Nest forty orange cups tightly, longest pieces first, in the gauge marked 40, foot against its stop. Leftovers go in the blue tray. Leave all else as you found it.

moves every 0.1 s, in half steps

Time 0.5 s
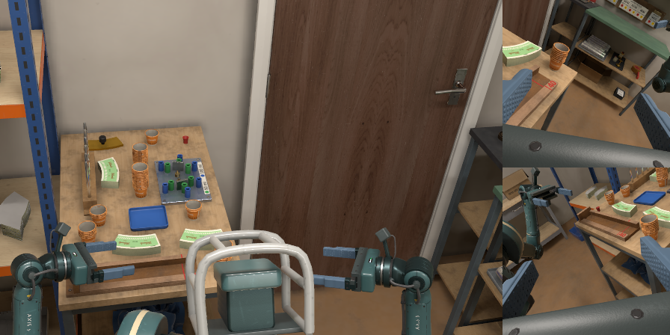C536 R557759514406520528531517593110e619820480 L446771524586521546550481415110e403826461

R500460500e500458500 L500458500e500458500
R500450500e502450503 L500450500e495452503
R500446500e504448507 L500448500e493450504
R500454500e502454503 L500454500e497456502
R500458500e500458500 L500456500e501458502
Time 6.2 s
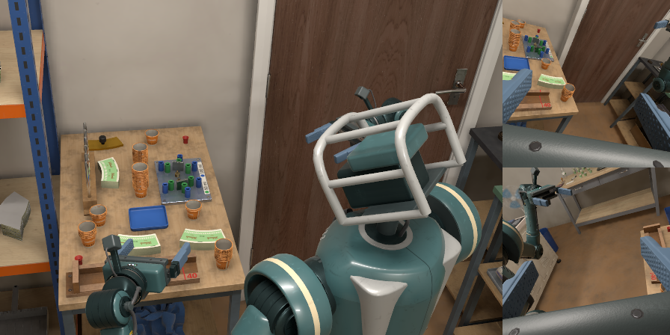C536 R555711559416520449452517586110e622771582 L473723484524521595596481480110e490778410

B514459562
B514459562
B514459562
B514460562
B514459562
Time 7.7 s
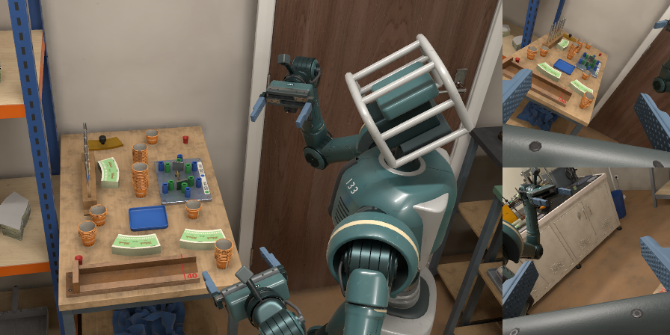C536 R529711585465520409409517538110e568771645 L510723476461521590588481543110e569778428

B511468549
B510469547
B509471544
B509472542
B508474540
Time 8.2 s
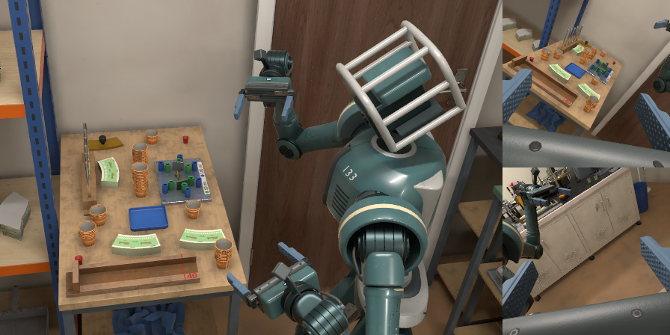C536 R520711589481520404404517523110e548771654 L520723478446521582580481557110e586778440

B508475538
B507477535
B507478532
B506480529
B505482527
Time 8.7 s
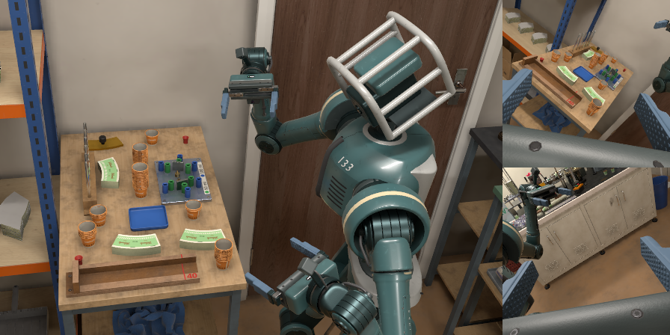C536 R513711590493520402402517510110e533771659 L527723480436521574572481567110e597777451

B505484524
B504486522
B504488518
B503490516
B503491513
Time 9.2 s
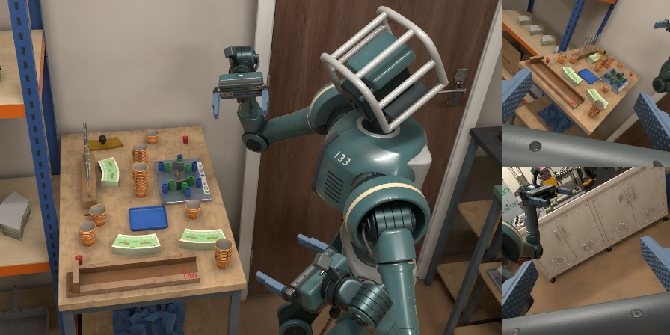C536 R508711591501520402402517503110e523771660 L531723482431521569567481572110e603777459

B502493510
B501496506
B500498503
hold
hold
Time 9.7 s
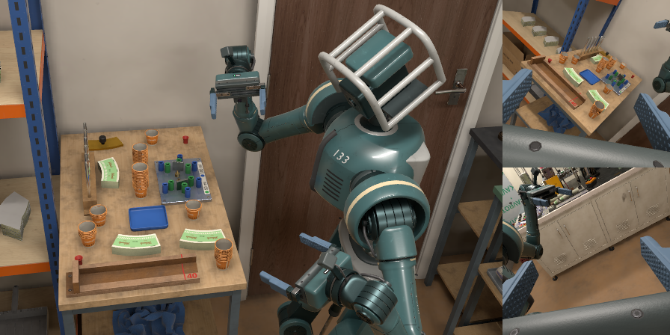C536 R507711591503520402401517501110e521771661 L532723483429521568565481574110e605777461

hold
hold
R487510510504506500460
R473522522507512501460
R459538537509516500460
R446552547511520499463
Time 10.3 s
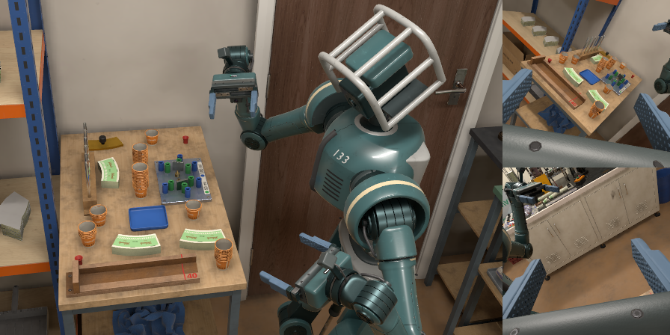C536 R502716595496524403402517508088e524773664 L532723483429521568565481573110e605777461

R437562554513522499500
R433568556513522499500
R433570556513520499500e537520516
R433570556512520500500
R433572556512520500500
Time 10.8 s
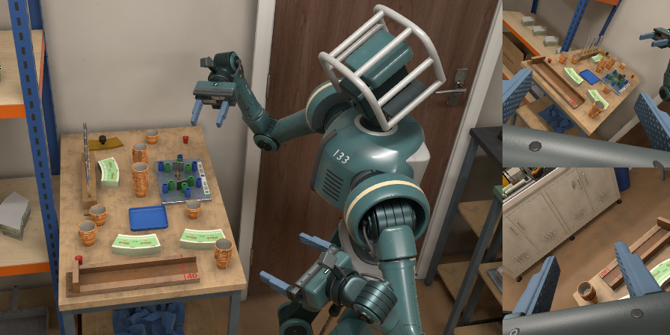C536 R485733610478535409405515529060e534778670 L532723483429521568565481573110e605778461

R434574558513520499500
R435572555512520498500
R435572555511522499500
R435572555512522500500e518508504
R435574555513520499500e512506500
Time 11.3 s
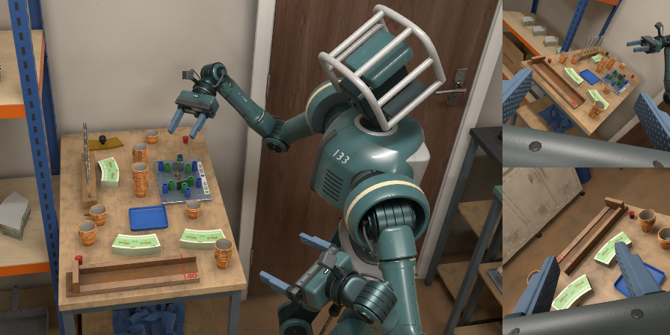C536 R467753625462545419413512548060e541780673 L532723483429521568565481573110e605777461

R436574553513520499500e509504500
R436574553513522499500e507504501
R437574554513522499500e504504500
R437576552513522499500
R443572546513522499500
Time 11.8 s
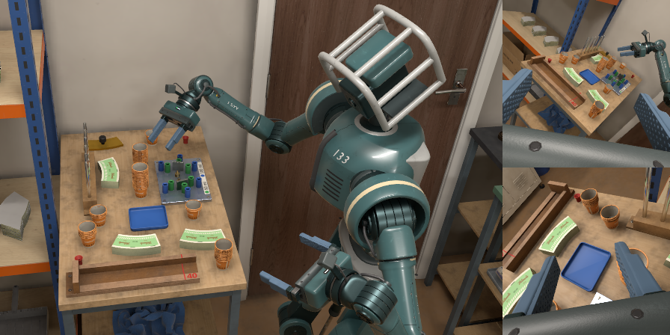C536 R450773639448554433423506564060e542781673 L532723483429521568565481573110e605777461

R452564537512522500500
R467548523512518500500
R481530511509512500500
R490514503504508500500
R497504502
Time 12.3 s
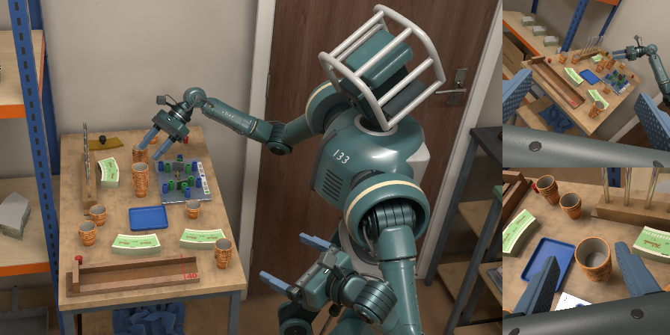C536 R442784645440559446433500574060e543782672 L532723483429521568565481573110e605777461

hold
hold
R494512494
R488528491
R483540487e494512478
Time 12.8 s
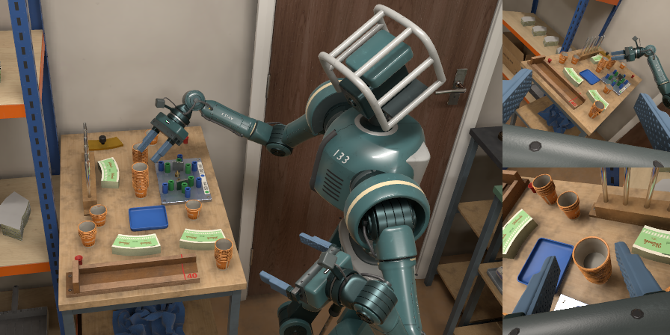C536 R440786644440559446433500575060e543783671 L532723483429521568565481573110e605777461

R481546488
R483544487
R487538489
R491530492
R494520494
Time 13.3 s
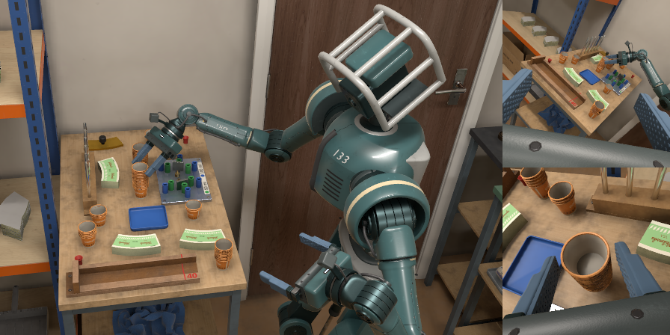C536 R436797641440559446433500575060e541785666 L532723483429521568565481574110e605777461

R496508498
hold
hold
hold
R503500501
R504502502
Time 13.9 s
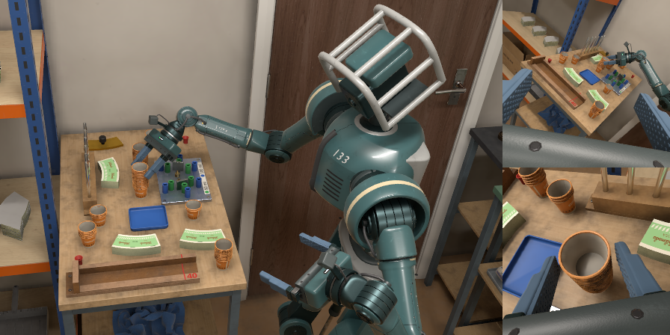C536 R436798641440559446433500575060e541785666 L532723483429521568565481573110e605777461

hold
hold
hold
R500500500500500500485
hold
hold
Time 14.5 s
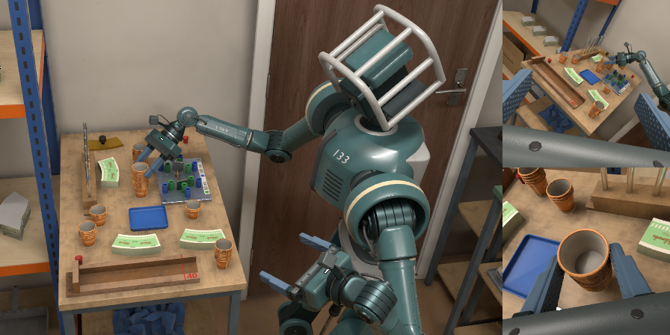C536 R436798641440559446433500575049e542785666 L532723483429521568565481573110e605777461

hold
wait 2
R500490500502498499500
R502474499503498498500
R502460487509494495500
R506458467517486493500
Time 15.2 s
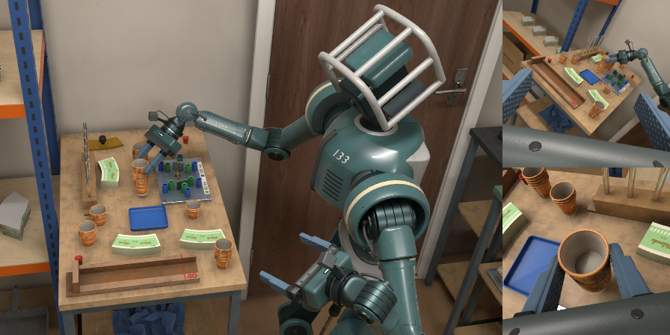C536 R437794640442562447432499573048e540783668 L532723483429521568565481573110e605777461

R509460447523478492500e459476496
R511468427526474492500
R513476417525472495500
R512480415523470496500
R512486415521468497500
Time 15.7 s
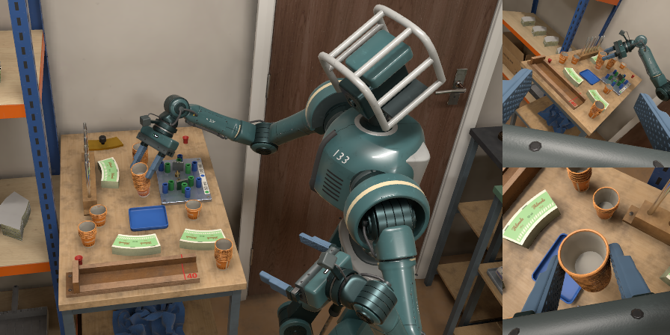C536 R440786621458576450417489554048e528777664 L532723483429521568565481574110e605777461

R511490418521468500500e458482462
R511492422522468502500e461484460
R509492426520466503500e462482462
R509496431521466504500
R509498435519468505500
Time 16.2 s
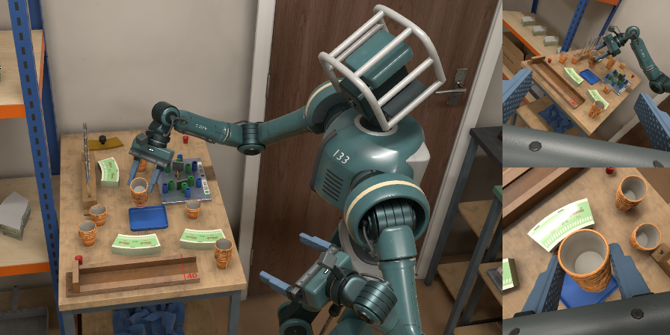C536 R442784601471585455405480523048e518772655 L532723483429521568565481574110e605778461

R508498440519468505500
R508500445517468506500
R507502448518466508500
R506502450518466508500
R507502455518468508500
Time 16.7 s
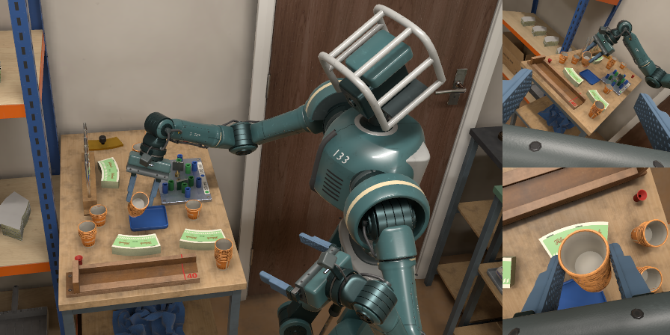C536 R444784586478590463404472490048e511766646 L532723483429521568565481574110e605777461

R506504458518468508500
R505506460519468510500e485486465
R504506463519468510500
R504506466519468510500
R503506469518470511500
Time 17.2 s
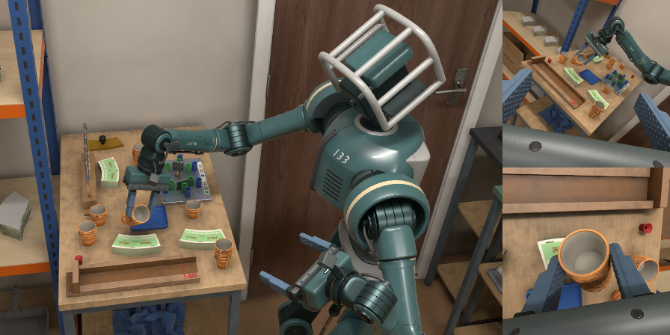C536 R446786575479594473415469458048e507762638 L532723483429521568565481574110e605777461

R502506471518470511500
R502508471519468510500
R501508474520468511500
R500510475519470512500
R499510478519470512500
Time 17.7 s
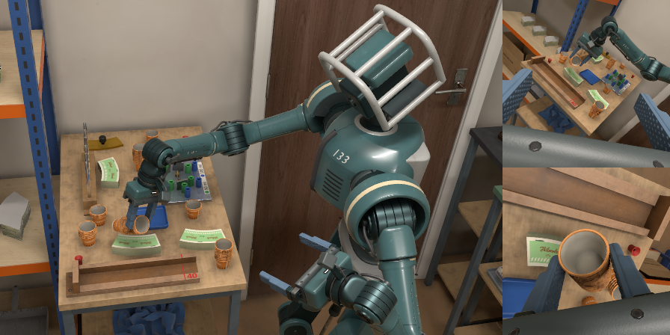C536 R446788568475596484434471431048e504758632 L532723483429521568565481574110e605777461

R501510477520470511500
R499510478520470511500
R498512480520470511500e499496478
R496512481519470512500
R496512481520470514500
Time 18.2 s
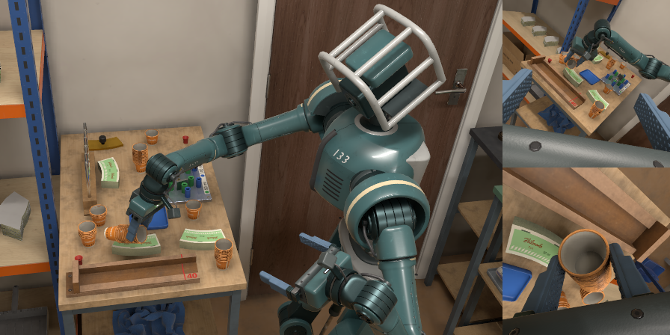C536 R446792562468595494459480411048e503756627 L532723483429521568565481574110e605777461

R495512482521470513500
R495514482521470513500
R493516483521472513500
R493516483520472514500
R491518484520472514500
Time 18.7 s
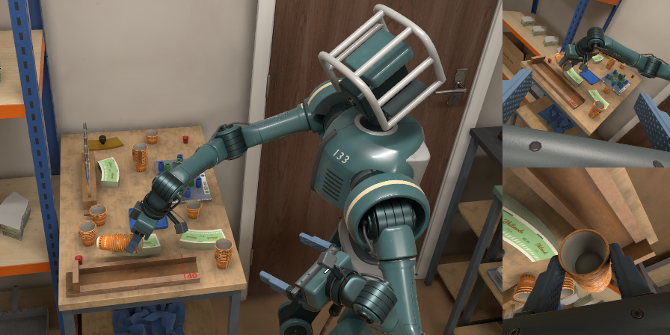C536 R444795557456590501487495401048e503754622 L532723483429521568565481574110e605777461

R489520485521472513500
R488520486522472515500e496488489
R486520487522472515500e496484493
R485520490520474514500e497488490
R486522492519476512500e497488490
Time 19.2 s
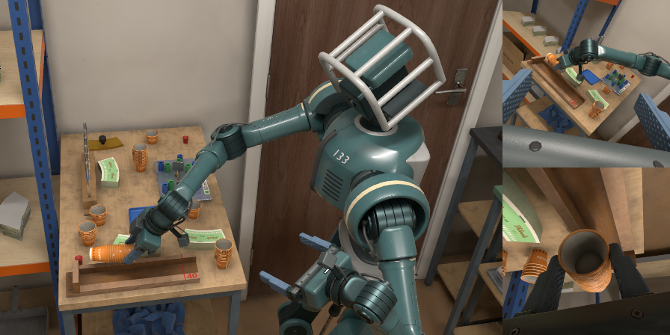C536 R441801554444583506512515402048e502751619 L532723483429521568565481573110e605777461

R487520493515482510500e498488492
R489514497511486507500
R495508498505492504500
R498504501501496502500
hold
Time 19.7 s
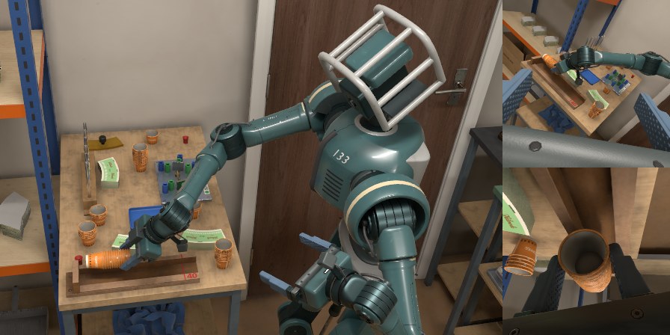C536 R439805553438579506522524405048e502750618 L532723483429521568565481573110e605777461

hold
hold
R500510496
R499522494
R498532492502498499500
R495536491e506506478
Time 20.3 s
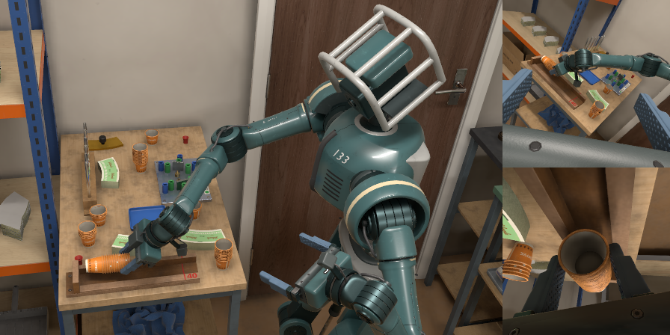C536 R439809552439579506522524406048e503752616 L532723483429521568565481574110e605777461

R487530489500496500500e503496477
R478522489e504494475
R474512491
R477504492
R483500494
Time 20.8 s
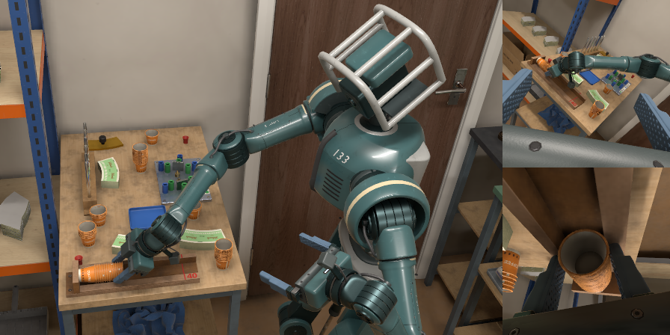C536 R434814550439579505524524406048e504751609 L532723483429521568565481574110e605777461

R484498495
R485498497499498503500
hold
hold
R495498498499500503512
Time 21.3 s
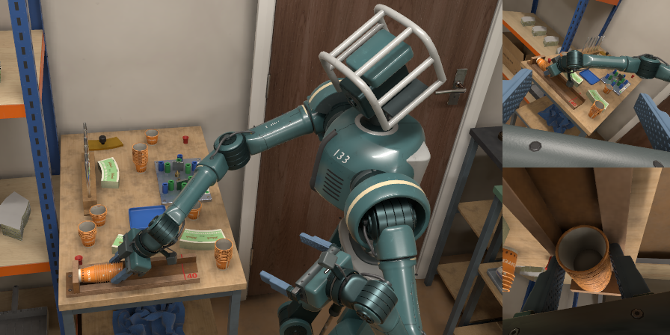C536 R433814549439579505524524406048e505751608 L532723483429521568565481573110e605777461

hold
hold
hold
R502498499
R509482500
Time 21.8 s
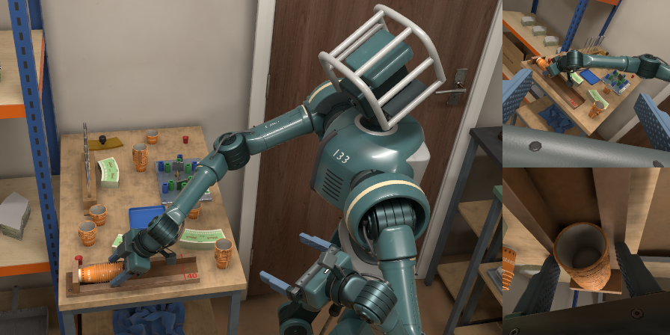C536 R433814549438579505524524406060e504751608 L532723483429521568565481573110e605777461

R518468499499500498500
R521466500493508495500
R517474502485516490500
R516482507480522486500
R513484511478524485500
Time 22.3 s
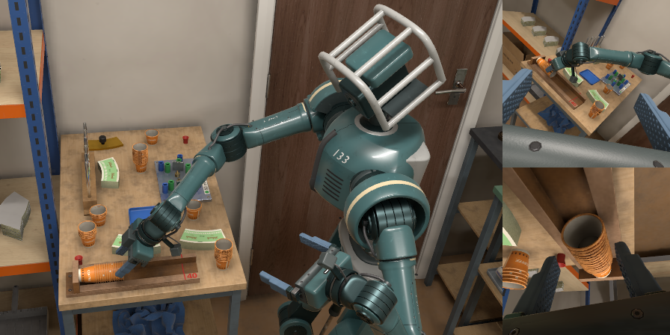C536 R437806550445584503513512402060e502748613 L532723483429521568565481573110e605777461

R512486516478526485500
R512486516478528485500
R509488520478528485500
R509488520478526485500
R509488525478526485500
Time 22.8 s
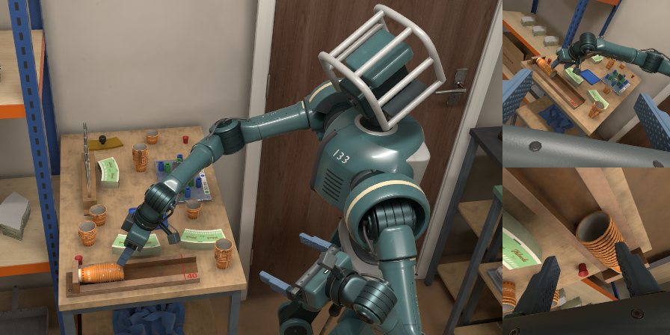C536 R440802555457590497489491401060e501748620 L532723483429521568565481573110e605777461

R508488526479528487500
R506488527479528487500
R507488528479528487500
R505488529479528487500e504514535
R506488531479528487500
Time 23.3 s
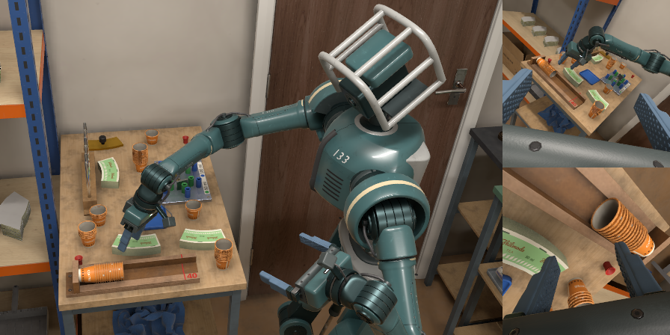C536 R441799562467594488462475411060e501750630 L532723483429521568565481573110e605777461

R505490534478528485500
R503488533479528487500
R504488535479528487500
R505488536480528489500
R504488539480530489500
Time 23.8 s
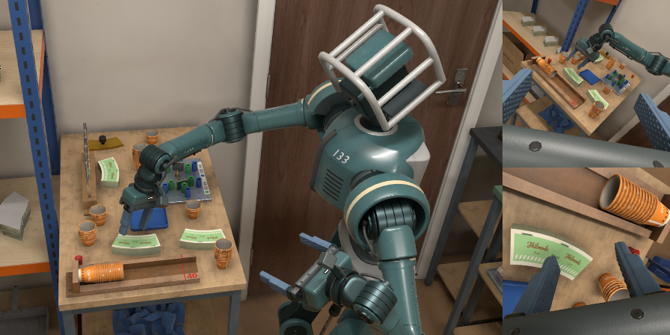C536 R442796572474594478437466430060e503753641 L532723483429521568565481573110e605777461

R502490540480530489500
R501488543480530489500
R502490545480528489500
R502488547478528489500
R499488551478530489500
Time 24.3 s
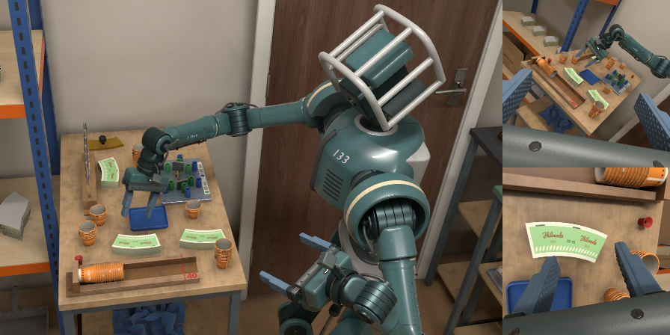C536 R443792584476591466418462457060e507755653 L532723483429521568565481573110e605777461

R498488554480530489500
R501490555480530489500
R500490557479530491500
R499490563479530491500
R499490567479530491500
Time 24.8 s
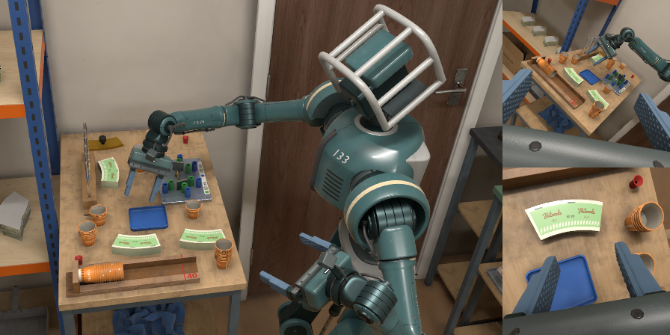C536 R442789600473586456407465489060e514757667 L532723483429521568565481573110e605777461

R498490570479530491500
R497490573480530493500e540508546
R498490577480532493500
R499492579478530494500
R498492586478530494500
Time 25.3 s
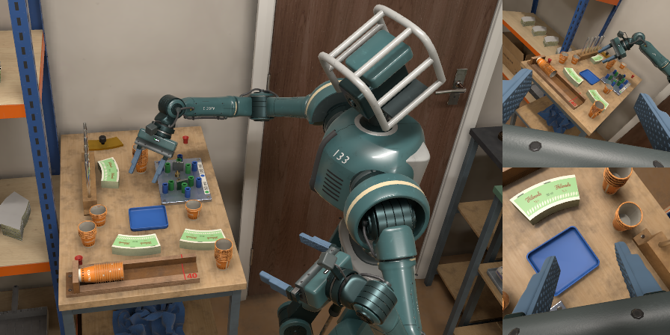C536 R442787620465578448406473522060e525758680 L532723483429521568565481573110e605778461

R495492593478530494500
R495492597477530497500
R497494600477530497500
R496496603477530499500
R494498607477530499500
